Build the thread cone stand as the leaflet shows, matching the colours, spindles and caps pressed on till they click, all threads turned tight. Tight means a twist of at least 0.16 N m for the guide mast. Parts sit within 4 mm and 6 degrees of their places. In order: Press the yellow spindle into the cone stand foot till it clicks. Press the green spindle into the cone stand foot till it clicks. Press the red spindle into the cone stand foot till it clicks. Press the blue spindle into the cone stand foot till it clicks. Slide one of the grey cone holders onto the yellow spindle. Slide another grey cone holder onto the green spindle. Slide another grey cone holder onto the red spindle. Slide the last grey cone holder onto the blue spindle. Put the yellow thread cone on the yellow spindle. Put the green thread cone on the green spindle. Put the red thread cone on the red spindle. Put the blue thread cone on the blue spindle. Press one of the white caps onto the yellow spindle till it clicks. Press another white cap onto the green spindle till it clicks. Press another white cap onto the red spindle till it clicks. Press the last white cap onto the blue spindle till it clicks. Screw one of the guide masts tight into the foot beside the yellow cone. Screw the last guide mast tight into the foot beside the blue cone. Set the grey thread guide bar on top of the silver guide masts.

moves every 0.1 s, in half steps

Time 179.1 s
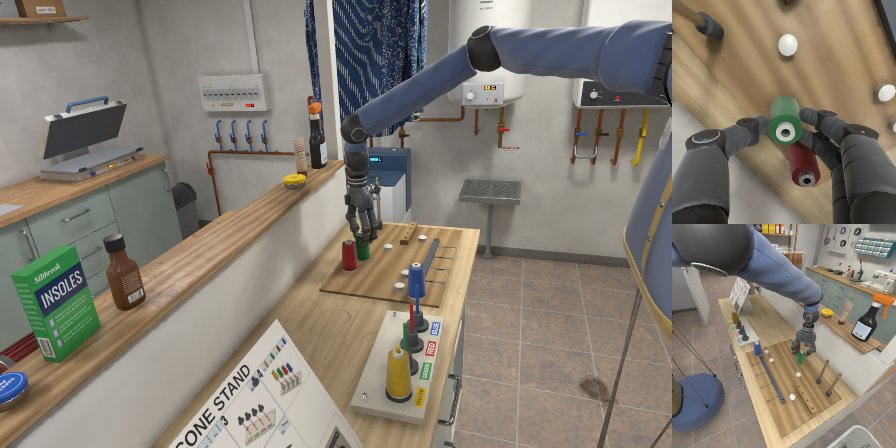C523 R510662600500600500550500413036t500470677i515528678m485527679e605523591

Rt500501500i500499500m500499500
Rt500503499i500498499m500497499
Rt500506498i500496498m500495498
Rt500508498i500494498m500494498
Rm500494498
hold
R501494498
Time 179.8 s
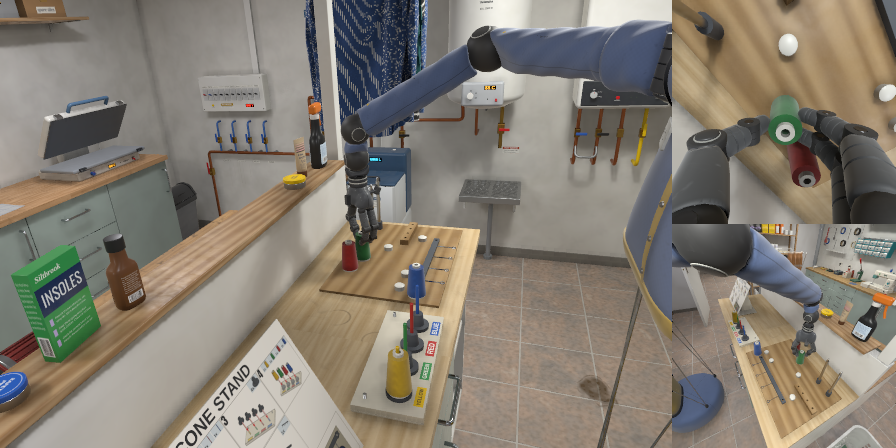C523 R510662600500600500550500413034t500471677i515527678m485526678e605523591

R501490498
R501478496
R501462496
R502434494
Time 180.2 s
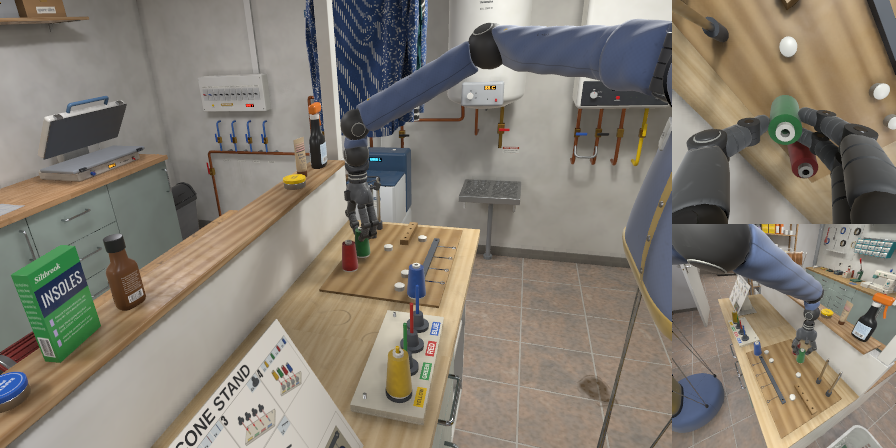C523 R510657600500600500550500413034t500471677i515527678m485526678e607521592

R502408487
R504398468e510452500
R507404448498498499500
R512414418498496499500
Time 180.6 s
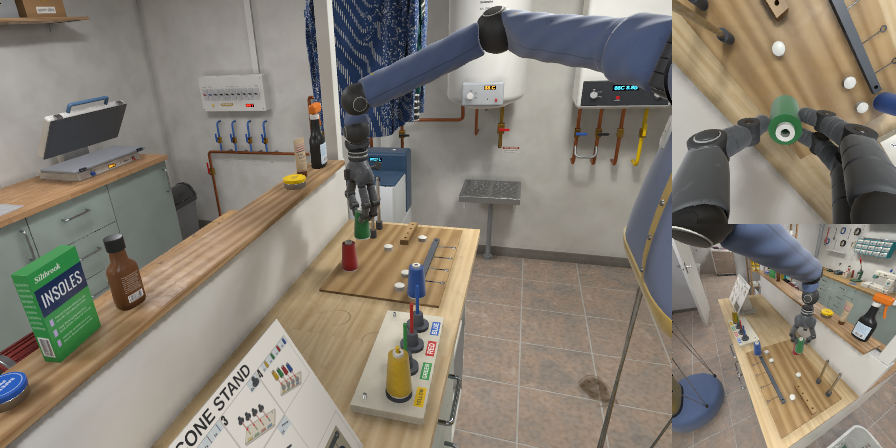C523 R510638592499600500551501414034t500471677i515527678m485526678e612512593

R513428394
R514446375500496497500e496474495
R516462367500494497500e484480491
R518472361e480486490
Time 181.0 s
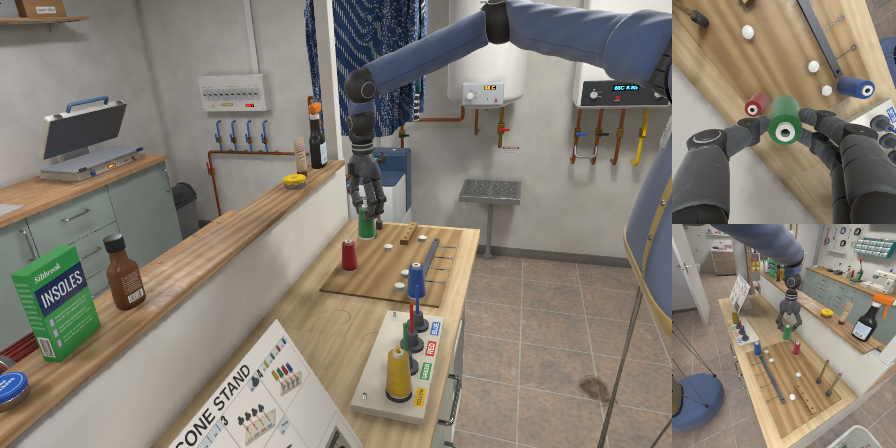C523 R514628567499600501553501416034t500471677i515527678m485526678e613505593

R518478358498496499500e470494487
R518480358498494499500e462494484
R519482359498494499500e457492480
R518482358497494498500e453490476
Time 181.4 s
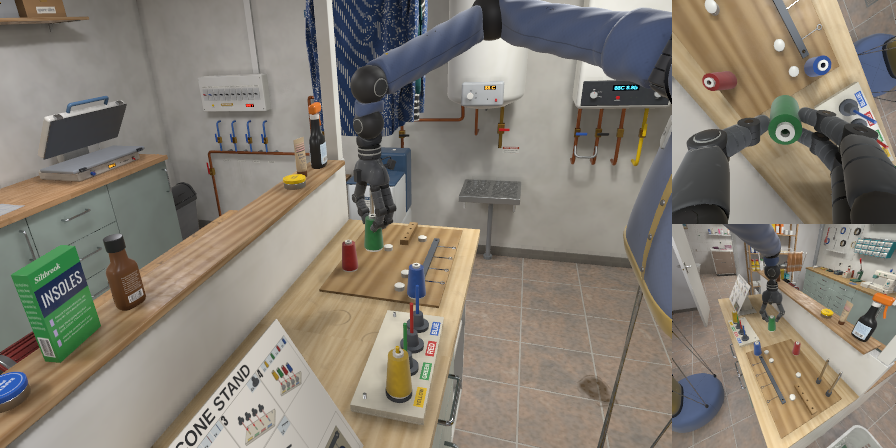C523 R517624538499600501556502417034t500471677i515527678m485526678e606503589

R519482359e448490473
R518482358498496499500e440490467
R519480356498494499500e435492463
R519482356498494499500e432492461
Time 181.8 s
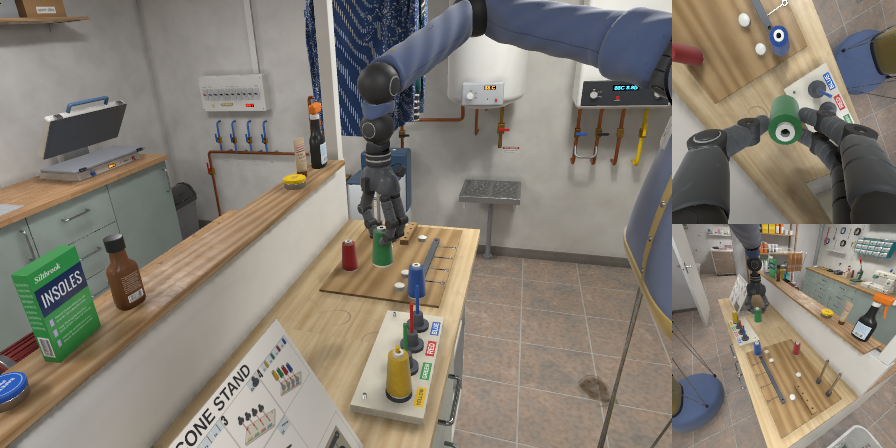C523 R520621513499600501559501419034t500471677i515527678m485526678e593499582

R519482359498496499500e428484453
R519482359498496499500e421456432
R516484359498494499500e420454427
R518490361498494499500e420478427
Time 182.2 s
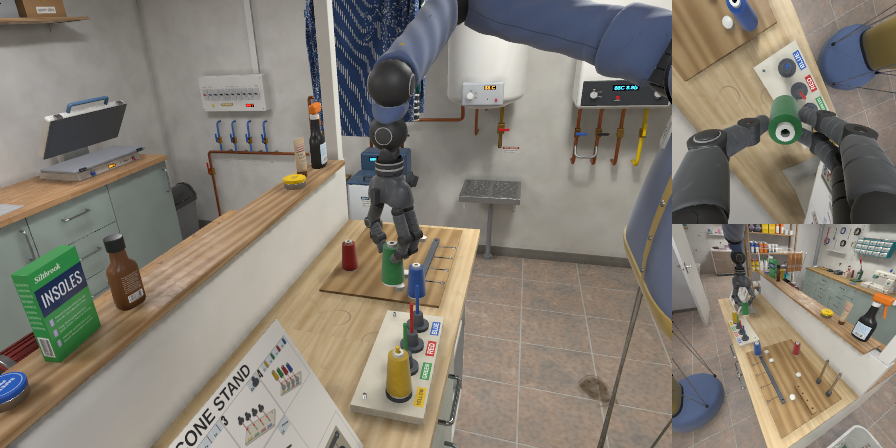C523 R524618480499600501562501422034t500471677i515527678m485526678e575491567

R519502369498496499500e422502431
R515518394498496499500e434516442
R511530423e448526456
R507534455497498500500e470530477
